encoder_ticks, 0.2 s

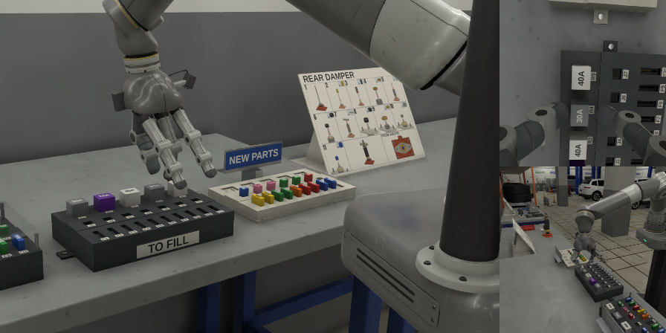R joints -61 55 -51 79 10 81 148, 613 289 967, 0 -17 -99, -95 -30 6, 31, tips 0 -28 175, 30 118 163, 0 26 178, -30 117 163. Torso joints 778. Camera -499 547 1317, 89 -35 -29, -35 -94 4
1349,2669,1464,2948,2164,2969,3736,31,0,-28,175,30,118,163,0,26,178,-30,117,163,778

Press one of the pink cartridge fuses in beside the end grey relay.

1376,2645,1468,2986,2178,2942,3698,31,0,-28,175,30,124,158,0,26,178,-30,124,158,778
